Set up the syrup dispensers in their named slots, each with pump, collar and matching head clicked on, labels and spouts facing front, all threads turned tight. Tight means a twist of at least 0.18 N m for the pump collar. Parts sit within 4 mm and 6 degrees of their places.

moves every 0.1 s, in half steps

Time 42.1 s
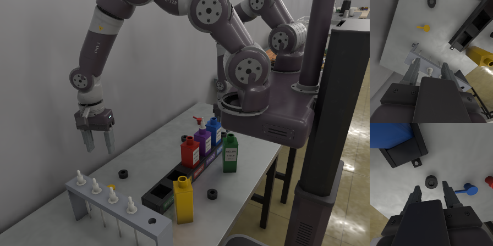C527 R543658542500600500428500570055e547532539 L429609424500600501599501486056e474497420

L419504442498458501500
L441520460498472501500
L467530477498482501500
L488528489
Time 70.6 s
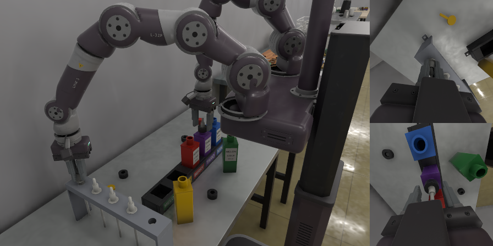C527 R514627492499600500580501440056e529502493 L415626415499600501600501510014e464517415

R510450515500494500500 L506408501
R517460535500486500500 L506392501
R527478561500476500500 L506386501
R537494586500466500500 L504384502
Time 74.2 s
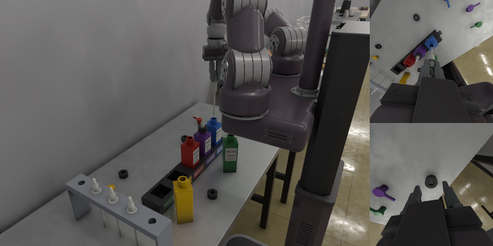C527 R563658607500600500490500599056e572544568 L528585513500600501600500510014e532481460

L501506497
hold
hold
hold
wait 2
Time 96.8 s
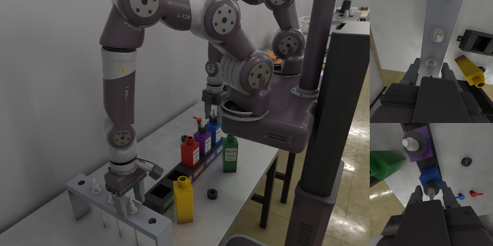C527 R527629512498600500418499557050e539503509 L459629385499600500557500582056e477504393

R503500501500434500500 L503502501
R504498499500476500500
hold
R503500501500500500460 L503498501500500500460
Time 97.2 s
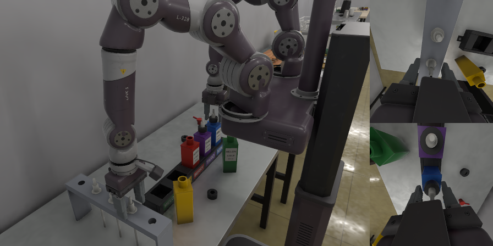C527 R528629512498600500408499540050e541504508 L459629385499600500557500582056e477504392

R503500501500502500460 L501498502500500500460
R503500501500502500463 L501498502500500500460
L503498501500500500480
hold
hold
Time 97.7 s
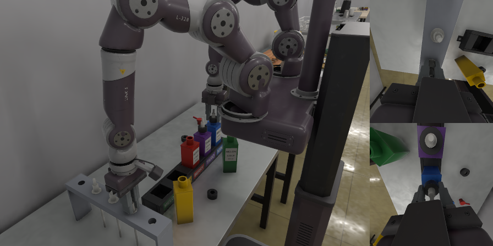C527 R528629512499600500409499540036e541504508 L459629385499600500557500582014e477504392

R503500501500508500500
R501500502500546500500
R501500502498586501500
R500500500498606501500
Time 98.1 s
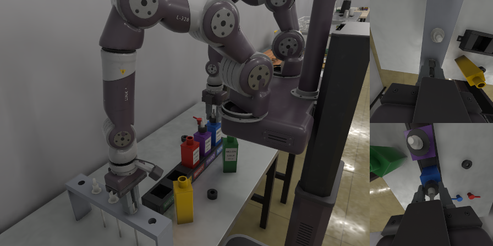C527 R528629512499600500420499560036e540504509 L459629385499600500557500582014e477504392

R498500501498612501500
R499500503498614501500
R499500503498612501500
R499500503498612501500
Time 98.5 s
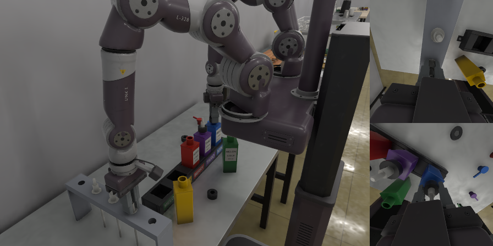C527 R528629512499600500499500600036e538504509 L459629385499600500557500582014e477504392

R498500504498614501500
R498500504498612501500
R499500503498612501500
R501500504498612501500
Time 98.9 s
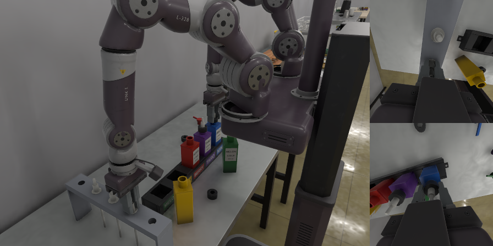C527 R528629512499600500572501569036e537504510 L459629385499600500557500582014e477504392

R501500504498614501500
R501500504500612500500
R499502503500612500500
R501502502501612502500
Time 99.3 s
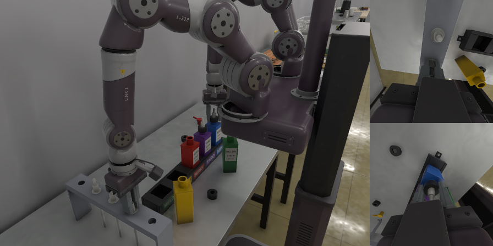C527 R528629512499600499600501494036e537504510 L459629385499600500557500582014e477504392

R502500503501612502500
R502500503500612500500
R501502504500614500500
R502502503500616500500
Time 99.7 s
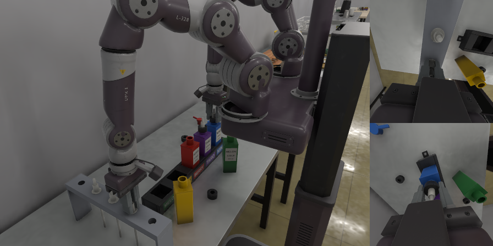C527 R528630512499600499565500424037e537504510 L459629385499600500557500582014e477504392

R502500503500610500500
R501500502500576500500
R499500503501540502500
R499500503501516502500
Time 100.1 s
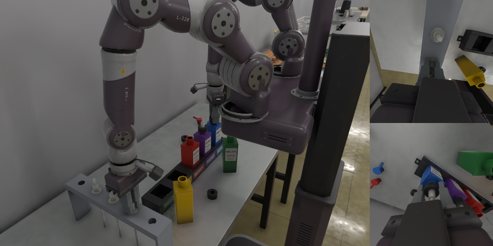C527 R528630512499600500515500401037e538504510 L459629385499600500557500582014e477504392

hold
R499498503
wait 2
R499498503500502500519
hold
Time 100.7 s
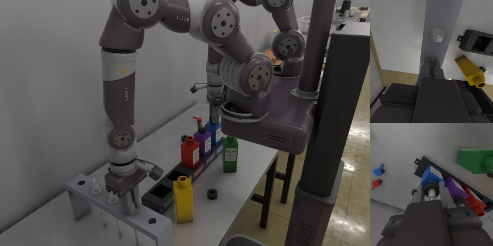C527 R528630512499600500513500401054e538504510 L459629385499600500557500582014e477504392

hold
hold
R503496501 L503494501
R503480501 L503478501
